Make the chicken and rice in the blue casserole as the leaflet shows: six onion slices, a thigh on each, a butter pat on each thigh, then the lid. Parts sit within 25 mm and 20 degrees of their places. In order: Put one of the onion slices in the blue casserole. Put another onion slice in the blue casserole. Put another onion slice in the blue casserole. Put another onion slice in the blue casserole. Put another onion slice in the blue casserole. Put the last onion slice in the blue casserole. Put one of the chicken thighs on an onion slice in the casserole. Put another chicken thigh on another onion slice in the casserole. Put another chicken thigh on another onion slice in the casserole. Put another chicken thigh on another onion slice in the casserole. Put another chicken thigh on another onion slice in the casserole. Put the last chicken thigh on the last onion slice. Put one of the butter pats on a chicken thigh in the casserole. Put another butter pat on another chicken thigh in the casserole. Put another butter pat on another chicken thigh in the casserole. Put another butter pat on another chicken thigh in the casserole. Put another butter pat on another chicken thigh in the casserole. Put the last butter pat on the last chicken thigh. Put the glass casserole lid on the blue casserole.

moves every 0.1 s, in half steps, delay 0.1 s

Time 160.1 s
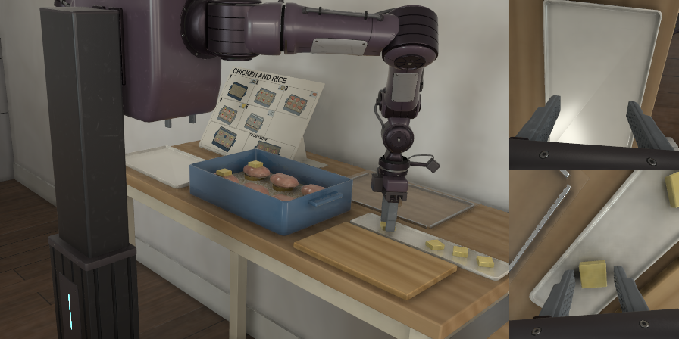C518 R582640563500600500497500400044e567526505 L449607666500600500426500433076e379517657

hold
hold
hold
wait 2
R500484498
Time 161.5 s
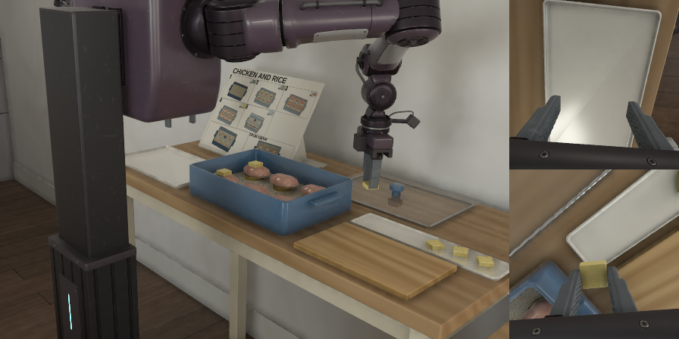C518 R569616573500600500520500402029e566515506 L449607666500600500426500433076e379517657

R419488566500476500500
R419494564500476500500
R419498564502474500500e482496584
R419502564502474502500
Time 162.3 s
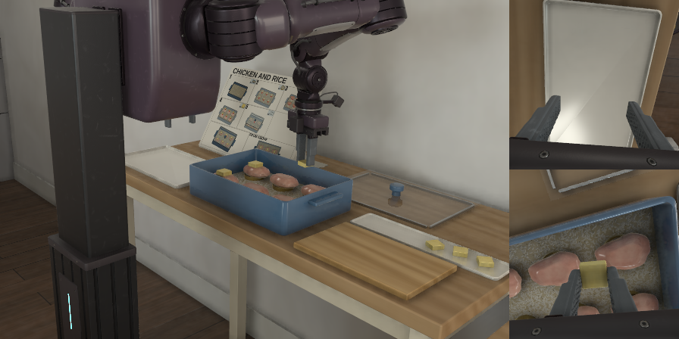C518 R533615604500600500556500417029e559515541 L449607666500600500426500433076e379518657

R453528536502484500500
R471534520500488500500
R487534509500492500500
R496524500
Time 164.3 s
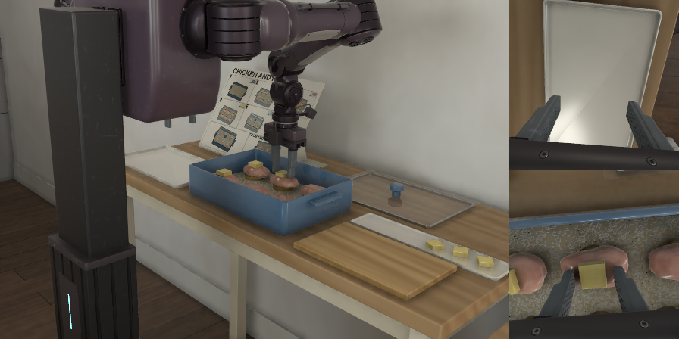C518 R522625613500600500568500426044e552522554 L449607666500600500426500433076e379518657

R515466481500504500500
R533470465500506500500
R554476446500508500500
R571484430500512500500
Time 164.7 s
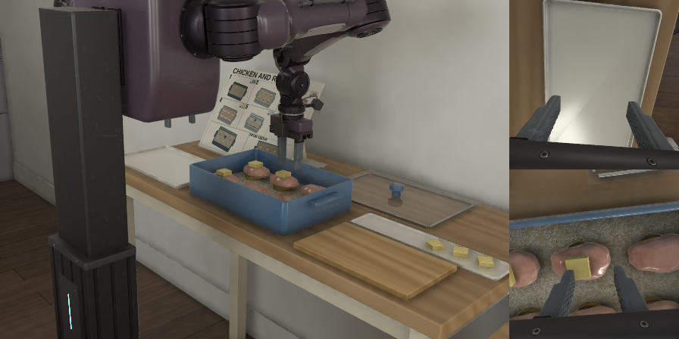C518 R528618608500600500566500425044e555517549 L449607666500600500426500433076e379518657

R577490424500514502500
R579494424500512500500e528488422
R577496426500512500500e522488422
R575498426500512500500
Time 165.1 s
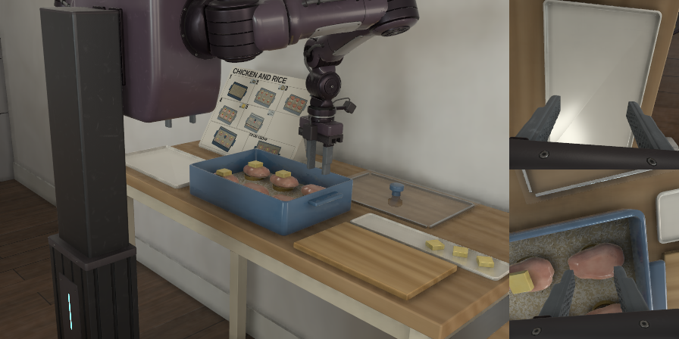C518 R545617592500600501558500418044e563514530 L449607666500600500426500433076e379517657

R577500424498514500500
R579500424498514500500
R579498426500512500500
R579500424500512500500e499500430
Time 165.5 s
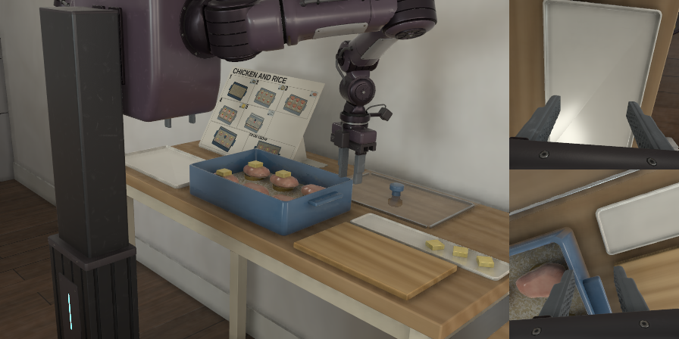C518 R562616576500600500549500413044e566513512 L449607666500600500426500433076e379517657

R577500424500514500500e495498438
R577500424500514498500e494502442
R577502426500512498500e492512446
R577506426500512500500e490520453
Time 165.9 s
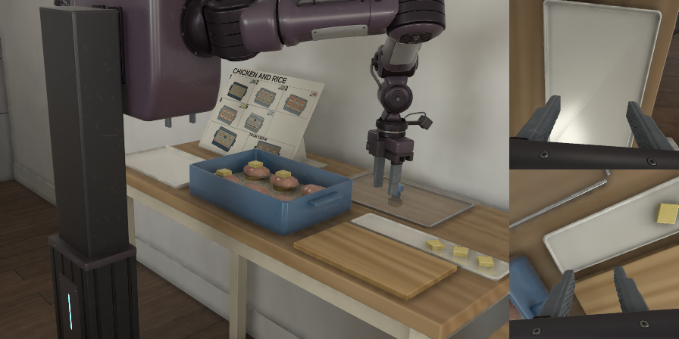C518 R580617559500600500540500408044e565514496 L449607666500600500426500433076e379517657

R577514426500514500500 Le502498502
R573522430500514500500
R562536439500512498500e499526490
R548546450498510498500e502536500
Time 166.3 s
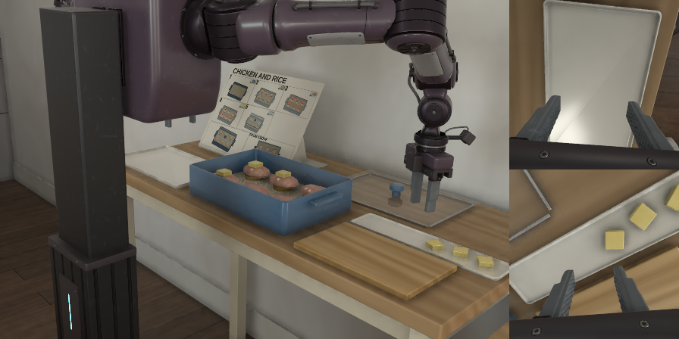C518 R597621544500600501531501405044e563517486 L449607666500600500426500433076e379517657

R528542470500508500500
R509530489
R502512498500502498500
hold
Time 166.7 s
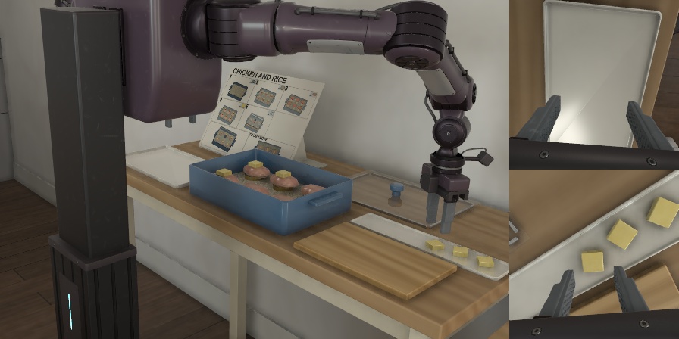C518 R602630538499600500526501403044e563522486 L449607666500600500426500433076e379517657

R498498500
hold
hold
hold
R496498500
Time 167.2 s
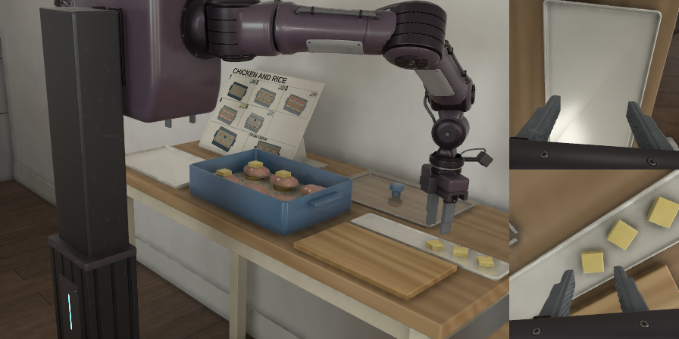C518 R602630538500600500526500403044e563523486 L449607666500600500426500433076e379517657

hold
hold
hold
R498512498
R498526498
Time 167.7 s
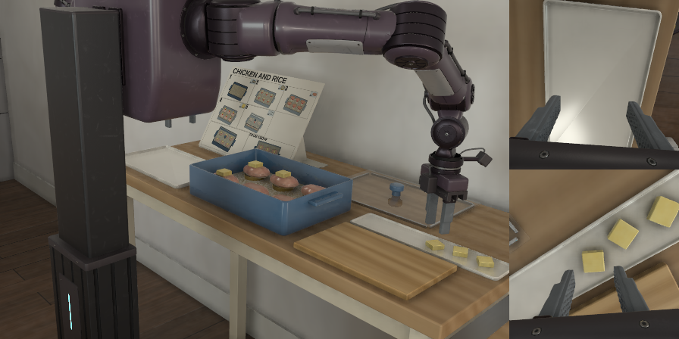C518 R602630539500600500526500403044e563523486 L449607666500600500426500433076e379517657

R498536500
R498540500
R500528498
R498514498500500500482
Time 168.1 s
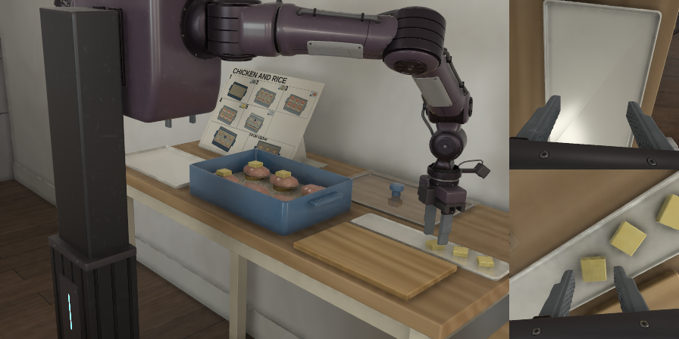C518 R602637539500600500526500403044e564526489 L449607666500600500426500433076e379517657

R498506498
R498502500
R498500500
hold
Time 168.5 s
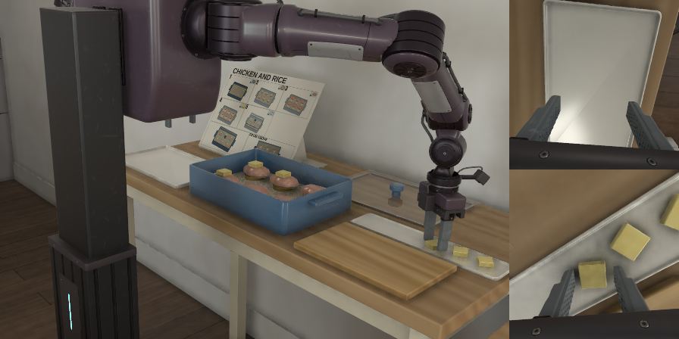C518 R602640539500600500526500403039e565527490 L449607666500600500426500433076e379517657

hold
hold
hold
R498482498
R496462498500498498500
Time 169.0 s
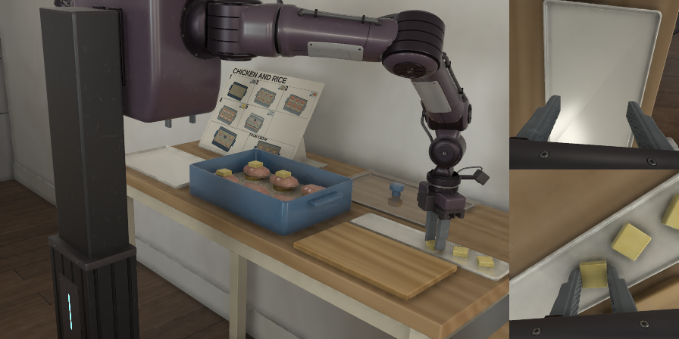C518 R602639539500600500526500403029e565527490 L449607666500600500426500433076e379517657

R486438505500494498500
R471420514500492500500
R450422526500490500500
R428436535500488500500e495476490
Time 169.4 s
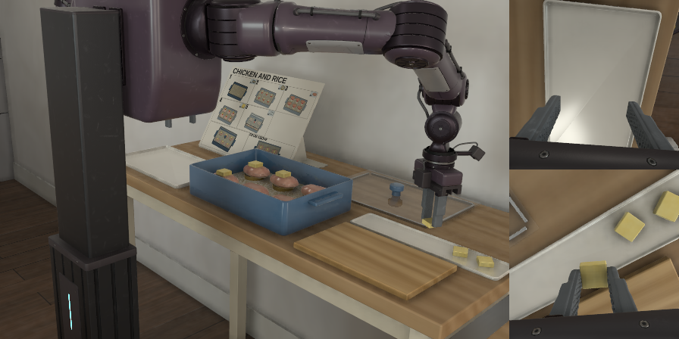C518 R598625541501600500530500405029e563522485 L449607666500600500426500433076e379517657

R417454542500488502500e500480504
R411470547498488502500e505486516
R407482549500488500500
R407490549500488500500
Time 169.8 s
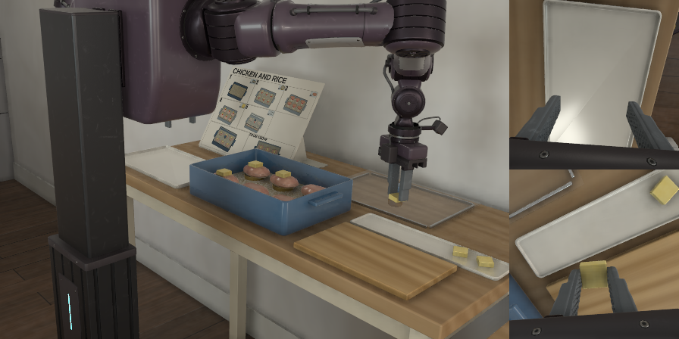C518 R580616551501600500539500408029e562518484 L449607666500600500426500433076e379518657

R405496549500490502500
R405498549500490502500
R407500547500488500500
R407500549500488500500e512492575
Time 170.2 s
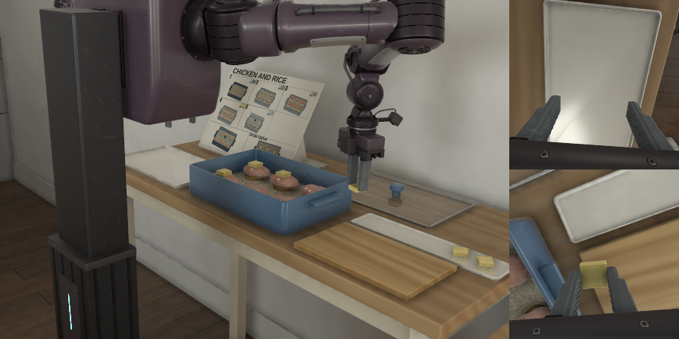C518 R559615562501600500547500412029e565518493 L449607666500600500426500433076e379518657

R405500549500488502500e508498582
R407498549500488502500e504504582
R407500547500488500500e499504588
R407500547502488500500e493502591
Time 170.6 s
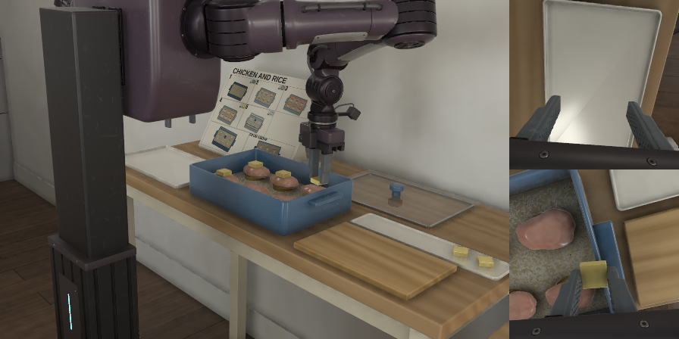C518 R538615574500600500555500416029e567518510 L449607666500600500426500433076e379517657

R407502547500490500500
R409502547500490500500
R413506545500488502500
R417510542502488502500
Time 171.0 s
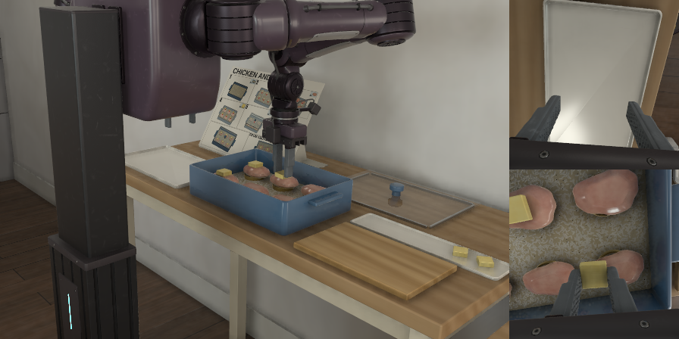C518 R520616584501600500561499420029e563519532 L449607666500600500426500433076e379516657

R428516535502490500500
R444522528500492500500
R463528517e477514540
R482530505502498500500
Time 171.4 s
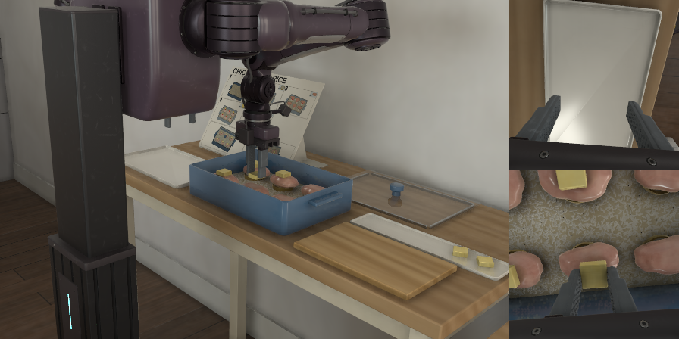C518 R503621593500600499567499426029e556524548 L449607666500600500426500433076e379516657

R494522500502498500500
R498514498500498502515
hold
R502502496
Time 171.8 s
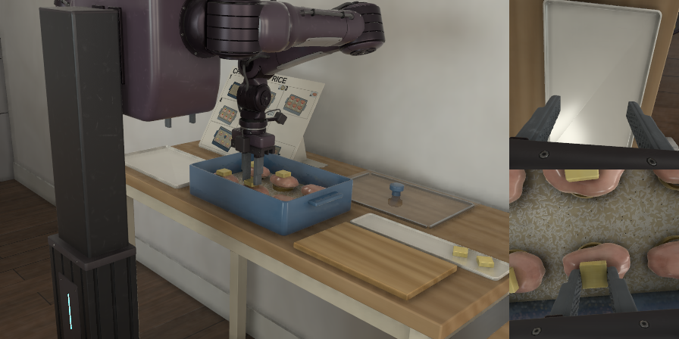C518 R502625594500600500568500427029e554526551 L449607666500600500426500433076e379517657

hold
hold
R500500498
hold
hold
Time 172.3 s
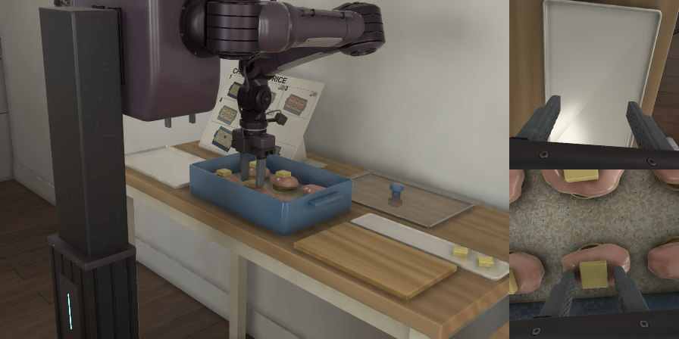C518 R502626594500600500568500427044e554526551 L449607666500600500426500433076e379517657

hold
hold
R500498496
R500498494
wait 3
R500486498
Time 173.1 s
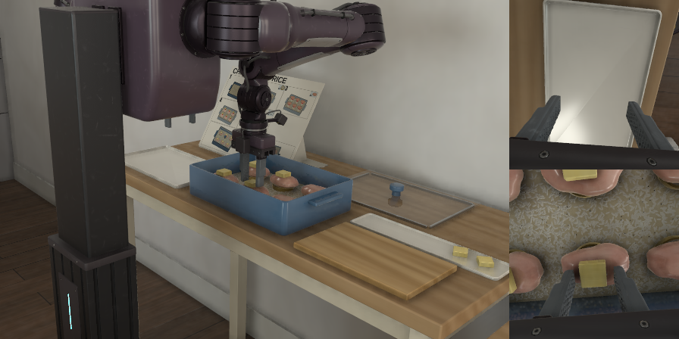C518 R502625593500600500568500427044e554526551 L449607666500600500426500433076e379517657

R504472496
R517466487502504498500
R534470477502510500500
R559478463500516500500
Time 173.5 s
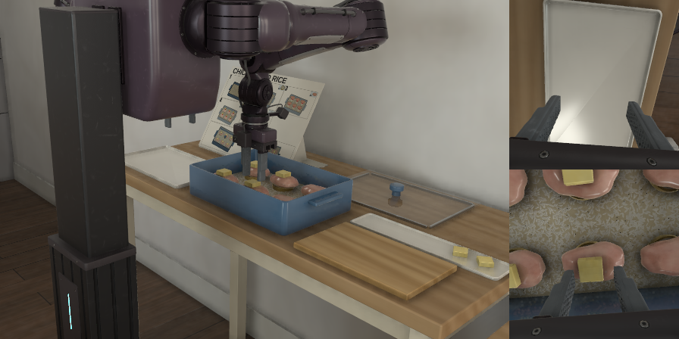C518 R504621592500600500567500426044e555523549 L449607666500600500426500433076e379517657

R581484452500522500500
R590490445500524500500
R590494445500524500500
R588496447500524500500e519488408
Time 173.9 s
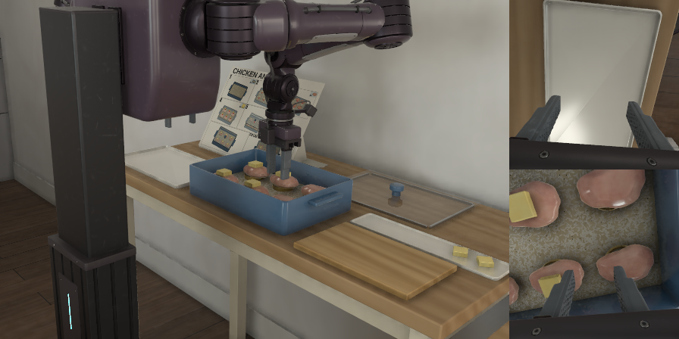C518 R520617583500600501555500416044e564520531 L449607666500600500426500433076e379517657

R588498449500526500500
R590498447500526500500
R590498447500524500500
R590500447500524500500
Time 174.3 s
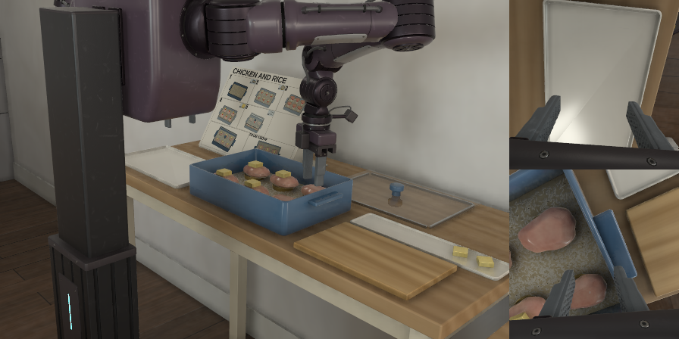C518 R540617572500600501537501407044e567519509 L449607666500600500426500433076e379517657

R590500447498524500500
R590498447498524498500e490498445
R588498447500524498500e488498451
R588498447500524500500e489500455
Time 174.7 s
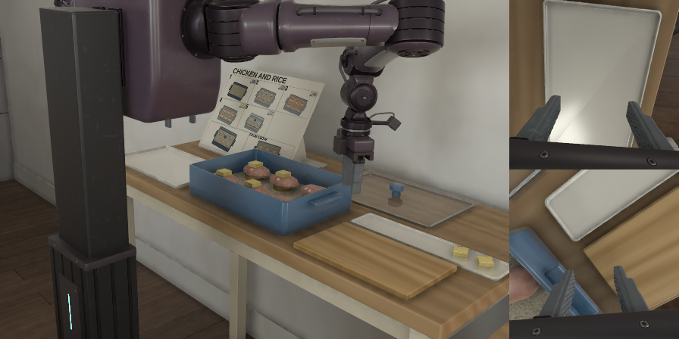C518 R561617560500600500520500402044e565519492 L449607666500600500426500433076e379517657

R588500447500524500500e489500465
R588500447500526498500e492502473
R590500449500526498500e495502482 Le502498502
R588504447500524500500
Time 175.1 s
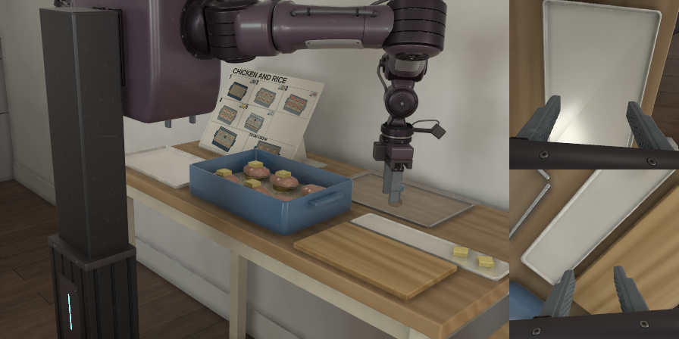C518 R581616549500600500500500400044e562520483 L449607666500600500426500433076e379517657

R588506449500524500500
R587512451500524498500
R583524452500524498500
R571536457500522498500
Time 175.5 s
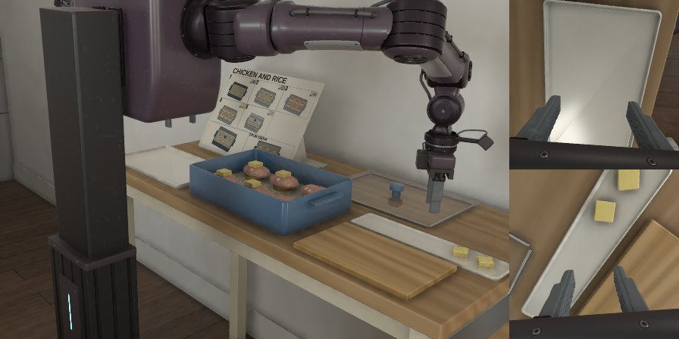C518 R601619538500600500481500402044e562521481 L449607666500600500426500433076e379517657

R556544468500520498500
R531540482500514500500
R510528493500508500500
R500512498500504498500
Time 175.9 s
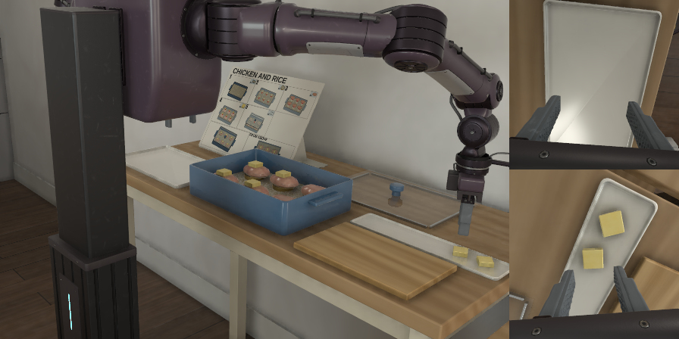C518 R614628531499600500467500406044e564524487 L449607666500600500426500433076e379517657

hold
hold
R498498500
hold
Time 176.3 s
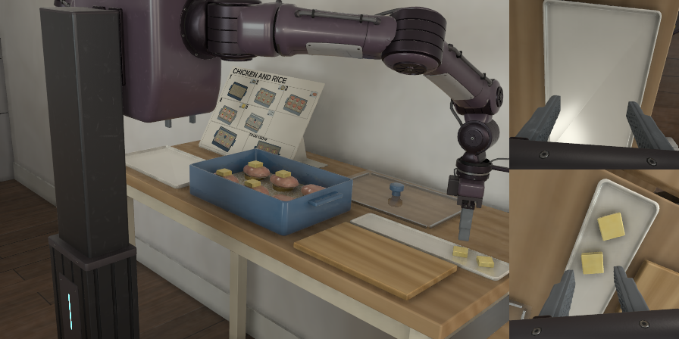C518 R614629530500600500465500406044e564525487 L449607666500600500426500433076e379517657

R498498502
R496498502
hold
hold
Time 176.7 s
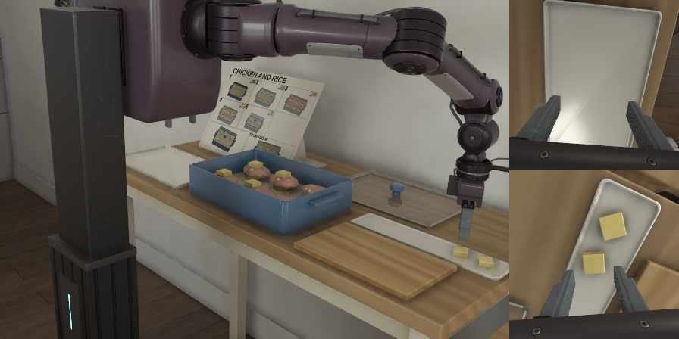C518 R614630531500600500466500406044e564525487 L449607666500600500426500433076e379517657

hold
R498512500
R498526500500502500500
R498536498
